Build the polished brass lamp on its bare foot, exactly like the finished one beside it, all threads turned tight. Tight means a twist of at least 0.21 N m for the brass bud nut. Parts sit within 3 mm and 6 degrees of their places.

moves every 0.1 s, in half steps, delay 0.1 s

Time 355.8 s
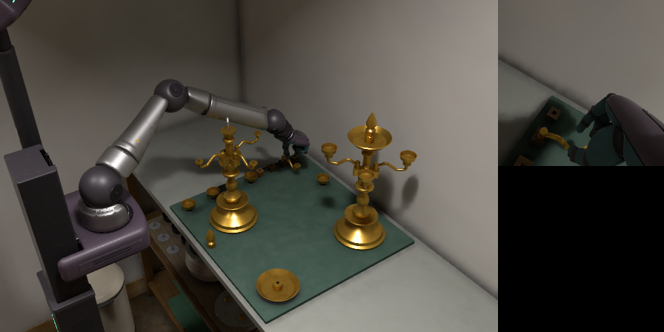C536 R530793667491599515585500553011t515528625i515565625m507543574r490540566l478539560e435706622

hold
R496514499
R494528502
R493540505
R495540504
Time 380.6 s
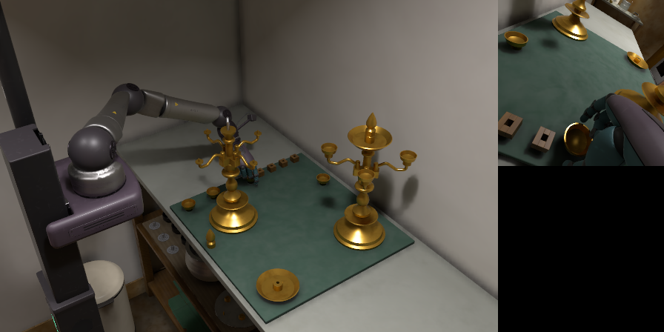C536 R492807654515599508546500411041t515508624i515585625m507543574r490540566l479539559e399717637

Rt500505500i500495500
Rt500504500i500495500
Rt500503500i500495500
Rt500503500i500495500
Rt500504500i500495500
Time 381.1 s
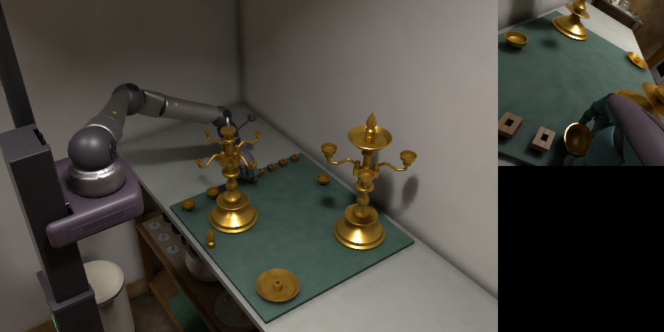C536 R492807654515599508546500411030t515515624i515577625m507543574r490540566l479539559e399717637

Rt500504500i500495500
Rt500504500i500495500
Rt500501500i500498500
Rt500506499i500494499m500500498r500500498l500501499
Rt501507499i501493499m500500497r500500497l501500497
Rt500508499i501492499m500500497l501500497
Rm500500497r500500497l501500497
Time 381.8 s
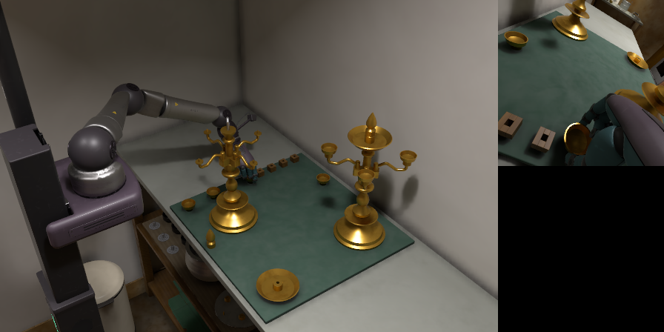C536 R492807654515599508546500411024t515519624i515572625m507543572r490540565l479539558e399717637

Rt500508499m500500497r500500497
Rm500500497l500500498
Rt501508499m500500497r500500497l500501498
hold
Ri501492498m500501498r499501498l500501499
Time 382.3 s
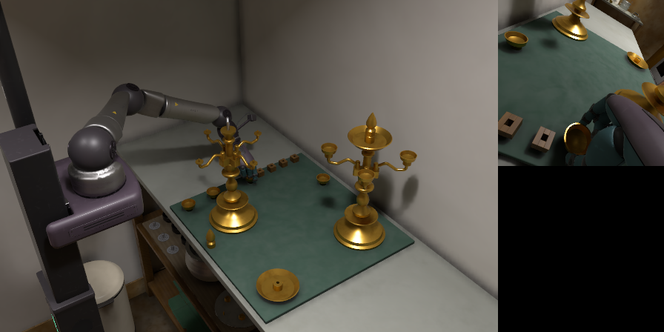C536 R492807654515599508546500411024t515519624i515572626m507544567r491540560l479540554e399717637

hold
R499494496m500501498r500501499l500501499
R499488496
R499474498
R501458497502498499500r499501499
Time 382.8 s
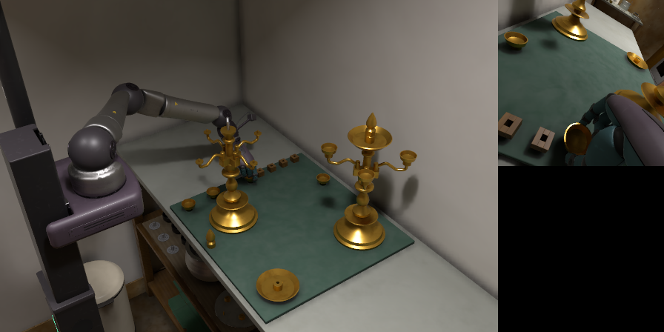C536 R492806654515599508546500411024t515519624i515572625m507545564r490541558l479541552e399716637

R504432499502492499500
R508408499500482500500e470442504
R513382502500470500500
R518362502500456500500
R523350498500448500500
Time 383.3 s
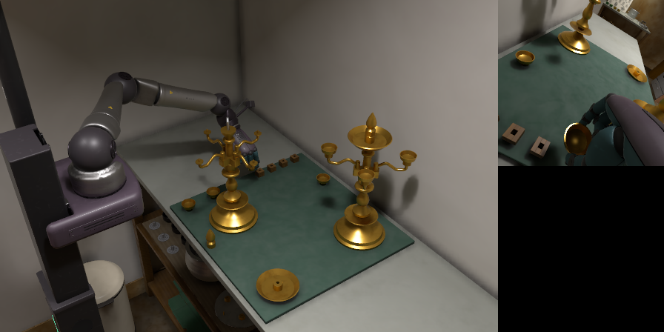C536 R494791655514598510555500416024t515519624i515571625m507545564r490542558l478541552e395707638

R523344492500444500500
R522342479499442498500
R520342467499442498500e483354464
R517348447499444498500e491348450
R516354431500448500500
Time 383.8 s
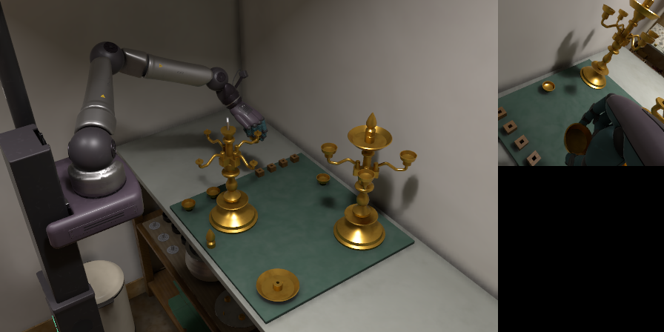C536 R498761653510598515582500443024t515519624i515571625m507545564r490542558l478541552e390681634

R516362414500448500500
R516372403500450500500
R518386396500452500500
R517402394499456498500
R516422403499462498500
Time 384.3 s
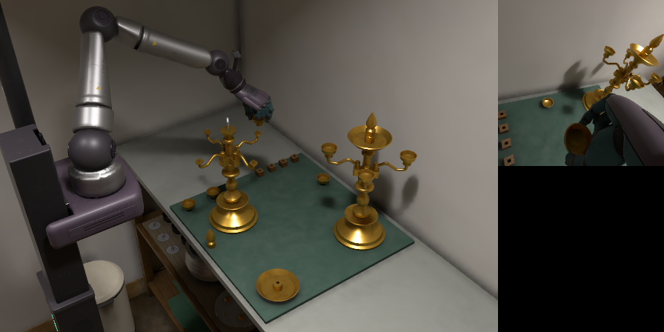C536 R502735636504598517597501474024t515519624i515571625m507545564r490542558l478541552e393648617

R511442418499468498500
R505470437500476500500
R499494456500482500500
R493516475500488500500
R492526488
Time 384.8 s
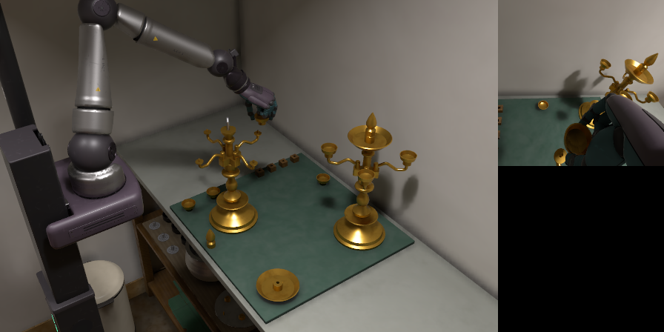C536 R503727623501598517600500493024t515519624i515571625m507545564r490542558l478541552e401631597

R492524496
R495514498
hold
hold
hold
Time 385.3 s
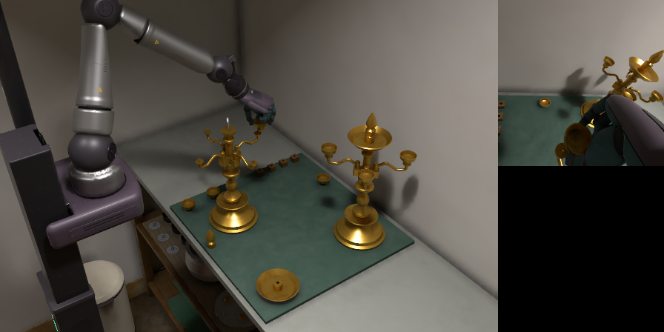C536 R502731622501598517600500495024t515519624i515571625m507545564r490542558l478541552e403630595

hold
R493502505497500503500
R486506509496500506500
R485510512
R488514508495500504500
R494518502
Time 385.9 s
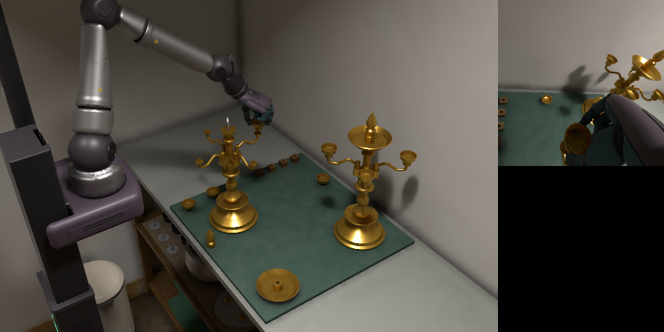C536 R500732624499599516600502495024t515519624i515571625m507545564r490542558l478541552e402631597

R497520499
R499518498
R499516496
hold
hold
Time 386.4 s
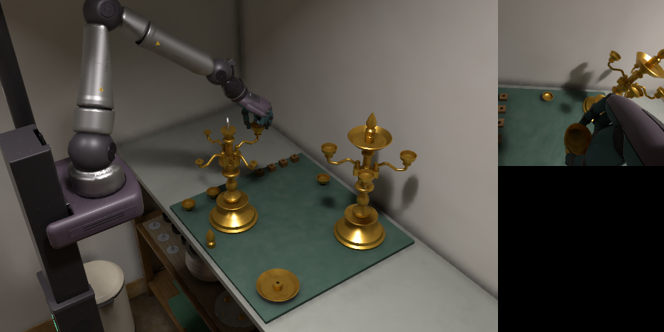C536 R500736624498599514600503495024t515519624i515571625m507545564r490542558l478541552e403633600

hold
hold
R499500498t501506499i500495499
Rt500502500i500498500
Rt500499500i500501500
Rt500497500i501503500
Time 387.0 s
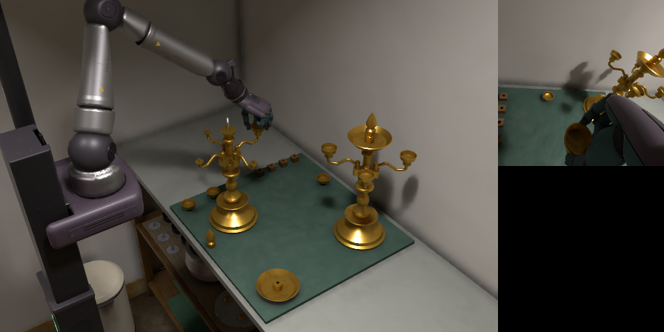C536 R500736624498599514600503495025t515518624i515572625m507545564r490542558l478541552e403633600

Rt500495500i500505500
Rt500489500i500512500m500499504r500498503l500498502
Rt500492500m500500506r501497504l501498503
Rm500500506r500499506l501498503
Rm499500506l501499503
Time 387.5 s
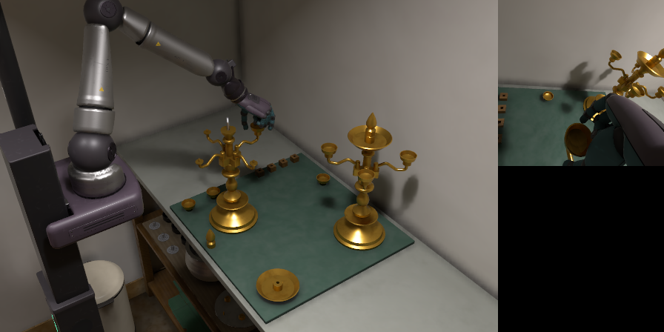C536 R500736625498599514600503495041t515508624i515584625m507544569r490540561l479539555e403633600

Rr500501503
Rr500500502l500500502
Rt500501500r500500502
R499494496l500500502
R500478494
R499460492
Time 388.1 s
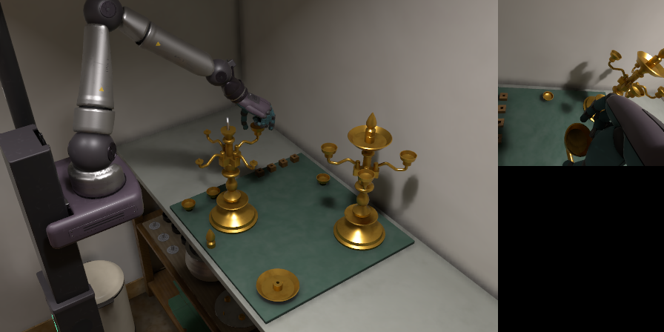C536 R500736624498599514600503495041t515508624i515585625m506544574r490540566l479538559e403633600

R498442494502502499500
R492436501502504499500
R480452526502510499500
R466476553500516500500
R450504586500524500500
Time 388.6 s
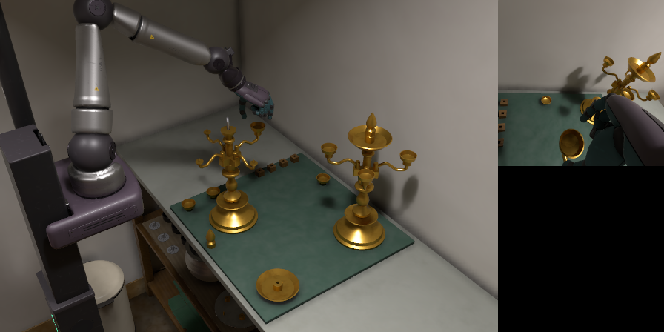C536 R498726626499599515600503492041t515508624i515585625m506544574r490540566l479538559e398631598

R436524608500532500500e410588600
R425546616502536499500e403610604
R418566610501538497500e403622598
R414590592501536497500e413624584
R415608573501534497500
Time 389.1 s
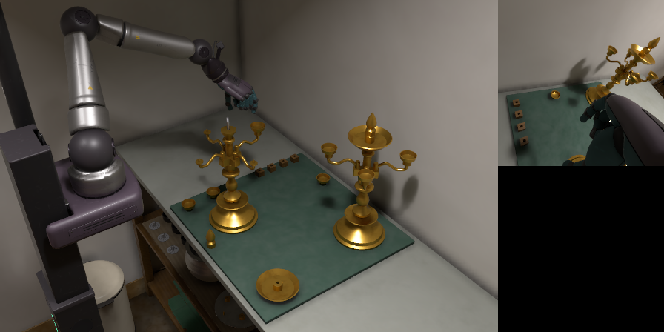C536 R486734647502599515596502471041t515508624i515585625m506544574r490540566l479538559e381647615

R418624550501532497500
R420632531502530499500
R424638506502526499500
R426638482502524499500
R435632449501518497500
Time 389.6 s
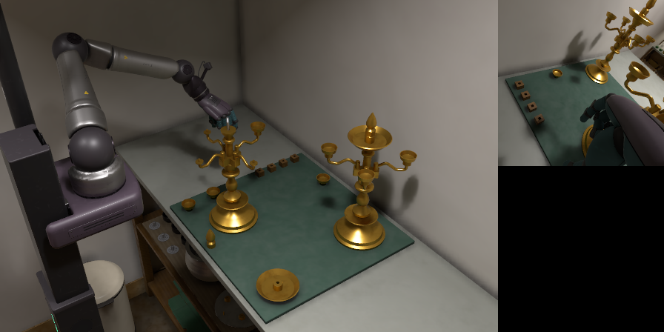C536 R470759656507599515587501451041t515508624i515585625m506544574r490540566l479538559e367670626

R444620420499512498500
R456606395
R465596385
R476596398502500499500
R485596422
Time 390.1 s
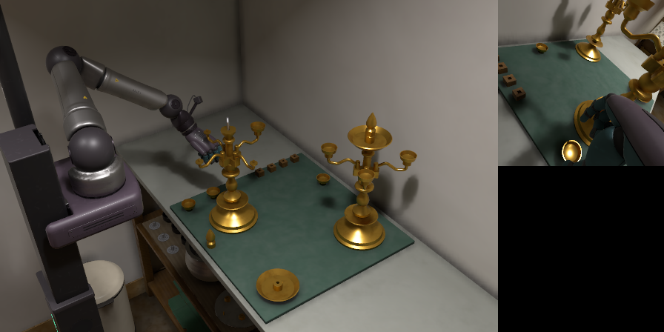C536 R460783637509599515584501446041t515508624i515585625m506544574r490540566l479538559e360681628

R494588453
R498572477
R501546491
hold
hold
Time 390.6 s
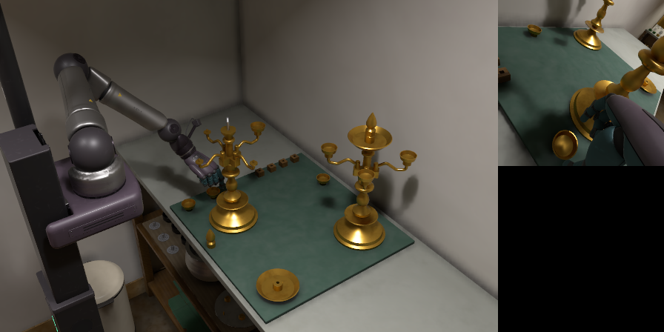C536 R459796632509598515584501446041t515508624i515585625m506544574r490540566l479538559e363687631

hold
hold
R502514499499500498500
R503528501
R503542503
R503544503
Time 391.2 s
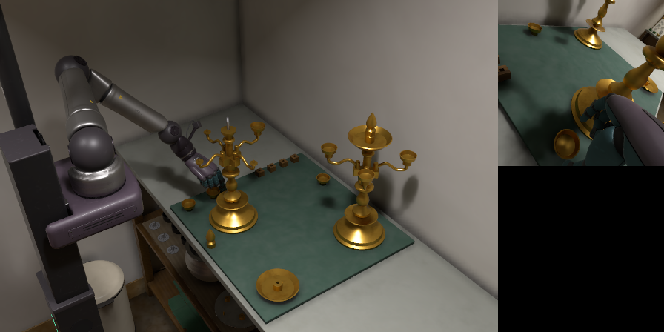C536 R460799632510598515584500446041t515508624i515585625m506544574r490540566l479538559e364690631

R503540503
R503532501
R503520501
hold
hold
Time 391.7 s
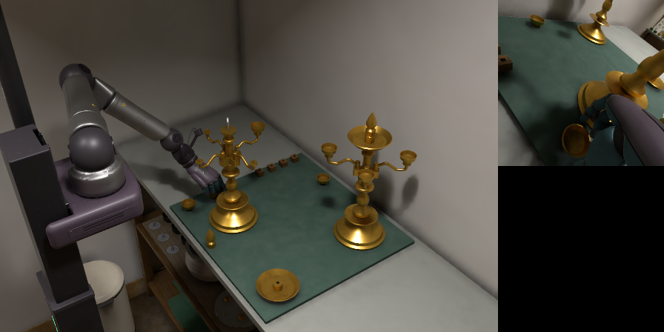C536 R460806633510598515584500446041t515508624i515585625m506544574r490540566l479538559e365697633

hold
hold
Rt500504500i500495500
hold
Rt500504500i500495500
Rt500504500i500495500
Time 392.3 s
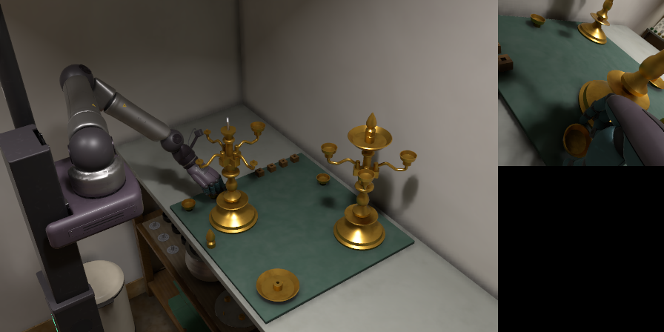C536 R460807634510598515584500446036t515512624i515581625m506544574r490540566l479538559e365697633

Ri500495500
Rt500503500i500495500
Rt500504500i500495500m500500501
Rt500504500i500495500
Rt500504500i500495500
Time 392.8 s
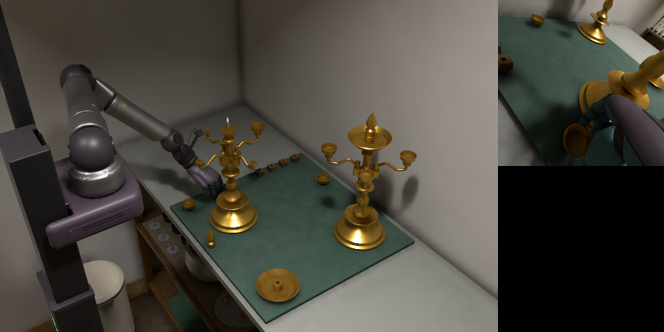C536 R460807634510598515584500446028t515516624i515574625m506544574r490540566l479538559e365697633

Rt500500499i500499500
Rt500504499i500496499m500500499r500500499l500501500
Rt500507499i500493499m500500497r500500497l501501498
hold
Rt501508500i501493499m500500497r500500497l501500497
Rm500500497r500500497
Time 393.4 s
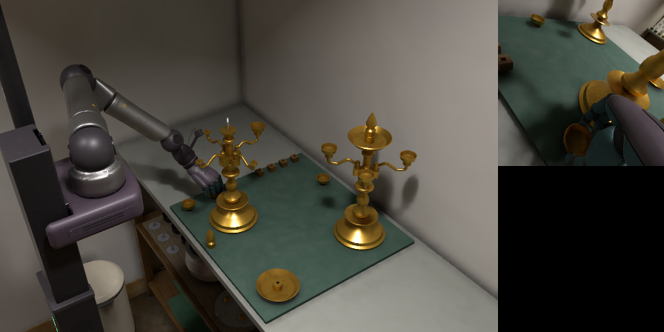C536 R460807634510598515584500446025t515518624i515572625m506544572r490540564l479539558e365698633

Rm500500497r500500497l500500498
Ri500493499m500500497r500500497l500500498
hold
Rm500500497r500501498l500501498
R499496498
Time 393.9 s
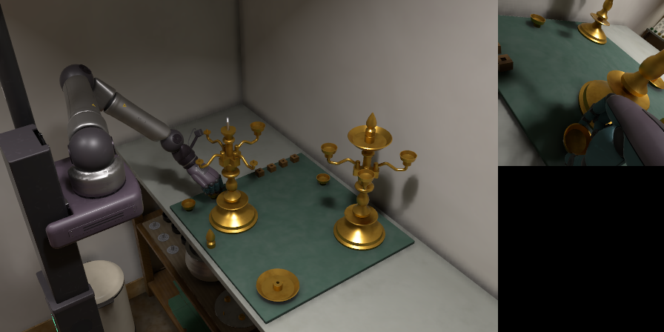C536 R460807634510598515584500446025t515518625i515572626m506544567r490540560l479539554e365697633

R499492498
R499482496t499507499m500501499r500501499l500501499e492494496
R499466496
R494444489500504500500
R487420481500512500500
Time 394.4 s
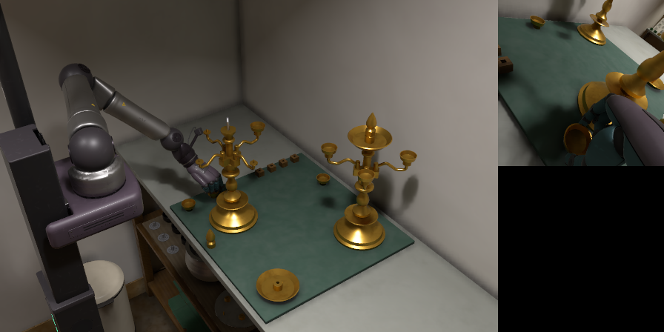C536 R460805634510598515584500446025t515518625i515572626m506545565r490541558l478541552e364696632

R480396467500524500500
R470376451500536500500
R466362440500544500500
R466354434500548500500
R474350433500550500500
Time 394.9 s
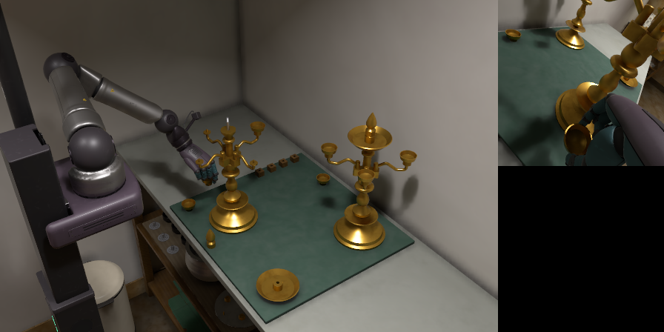C536 R457785627512598513574500433025t514518625i515572626m506545565r490542558l478541552e356684627

R483346434498550501500e463440456
R492344435498548501500e475444460
R498344435498546501500e485446465
R504346428500540500500e494442466
R507352419500532500500
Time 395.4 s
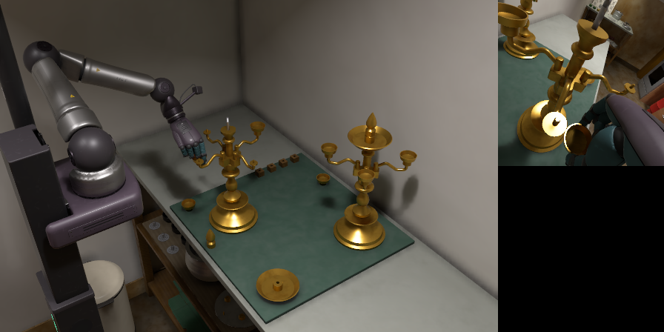C536 R453755615516598508549500413025t514518625i515572626m506545565r490542558l478541552e349671618

R508366404
R509386388500506500500
R508408385498494501500
R508432391498486501500
R507460413498486501500
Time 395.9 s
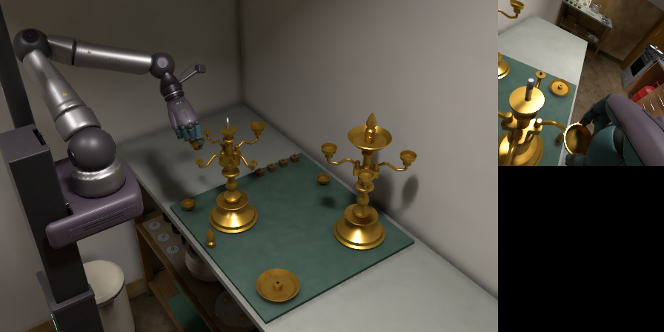C536 R455730597516598507538500407025t514518625i515572626m506545565r490542558l478541552e348658609

R507488436499486498500
R506512462
R505528483499494498500
R503530497
R502522499
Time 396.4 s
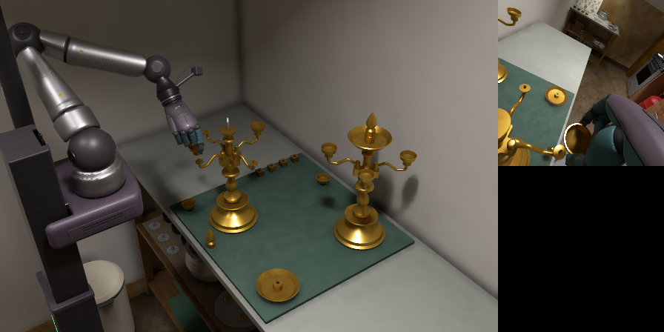C536 R456727585516598508545500411025t514518625i515572626m506545565r490542558l478541552e347653604

hold
hold
hold
hold
R502504506
R503510514
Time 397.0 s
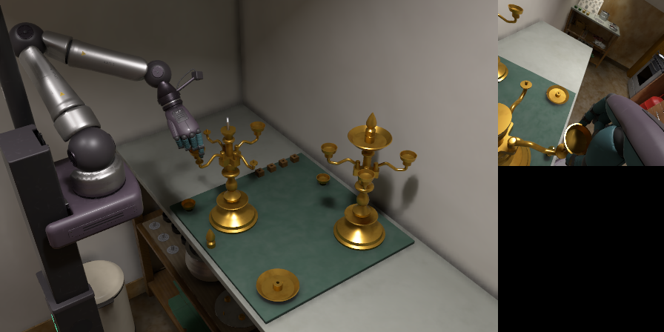C536 R456730585516598508546500411025t514518625i515572626m506545565r490542558l478541552e348653605

R503516516
R502520512
R502520506
R500518500
R499518498
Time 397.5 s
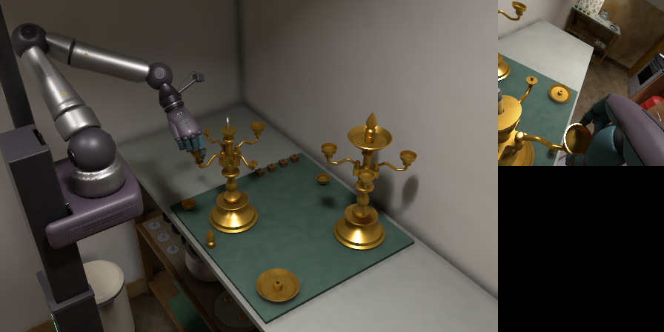C536 R456733588516598508546500411025t514518625i515572626m506545565r490542558l478541552e349655607

R499516496
R499512498
R501506497
hold
hold
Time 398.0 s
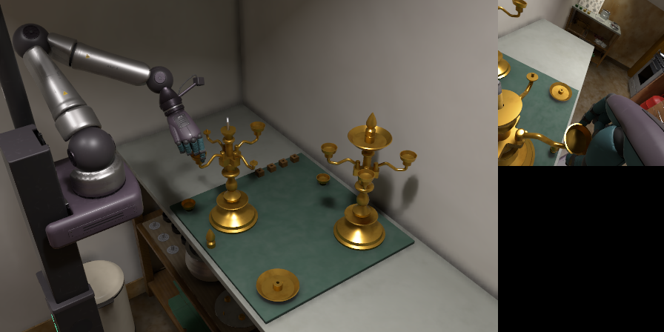C536 R456736588516598508546500411025t514518625i515572626m506545565r490542558l478541552e350655608

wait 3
R502500499
hold
hold
R501500497
Rt502507499r499501499
hold
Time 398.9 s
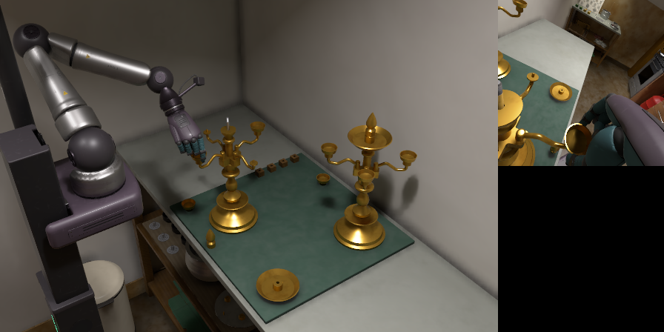C536 R456736588516598508546500411025t514518625i515572626m506545565r490542558l478541552e350655608

hold
Rt500503499i500496499
Rt499500500i500499500r501500500
Rt499498500i500502500
Rt500496500i500504500
Rt500490500i500512500m500499502r500499502l500500502
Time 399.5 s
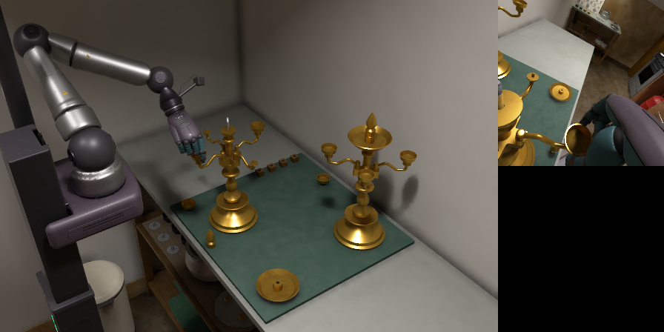C536 R457736588516598508546500411027t514517624i514573626m506545565r490542557l478541552e350655608

Rt501491500i501512500m500499505r500498503l500499504
Rt501495500i501508500m500499507r500497504
Rm500500506r500498504l501498503
Rm500500504r500500502l501499503
Rr500500502l501499503
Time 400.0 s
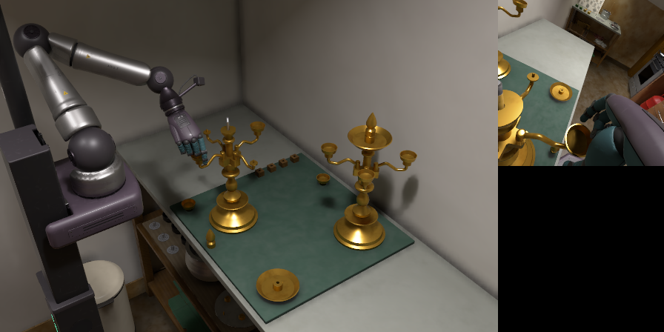C536 R457736588516598508546500411042t515508624i515586626m506544572r491539562l478540556e350655608

R499490496m500500501r500500502l500500502
R496472495m500500501
R490452497r500500502
R489436504r499501501
R488440521
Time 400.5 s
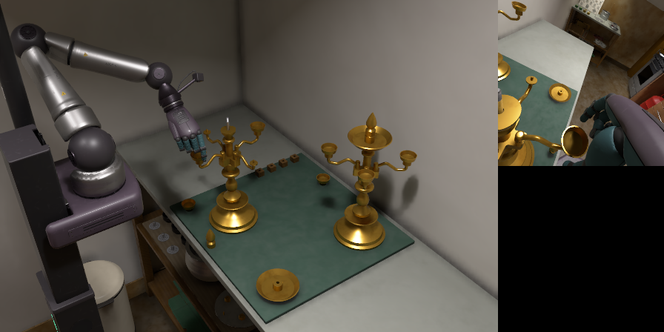C536 R456731588516598508546500411042t515508624i515586626m506544574r491539565l479539559e349655607

R490456550500498500500r500501501
R492484579
R491508605i500499500
R483538612500496500500
R470568602
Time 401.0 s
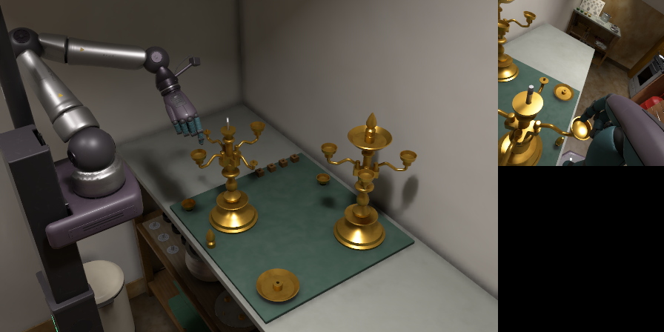C536 R454726601516598508546499411041t515508624i515585626m506544574r490540566l479539559e345657605

R461600580501494502500
R454622555501492502500
R453638536501490502500
R456646520503488501500
R461650510503488501500
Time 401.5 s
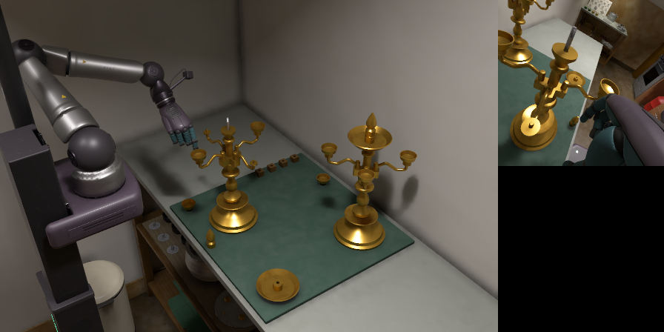C536 R446747615516598508551499414041t515508624i515585626m506544574r490540566l479539559e341667610

R465652502501486502500
R469650496501488502500
R473648495501488502500
R480640497501490502500e502578529
R487630498501492502500
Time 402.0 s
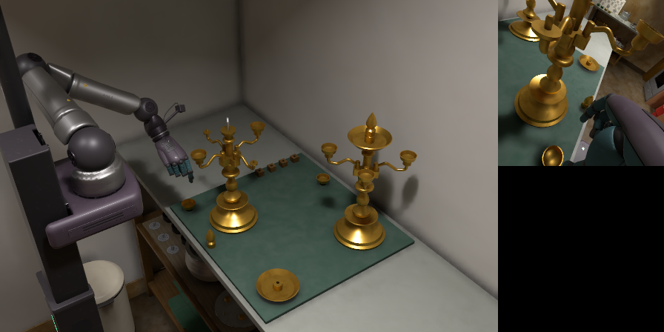C536 R439777616514598510558500418041t515508624i515585626m506544574r490540566l479539559e340680615

R496610501500494500500
R501588502
R503560503
hold
R502514499
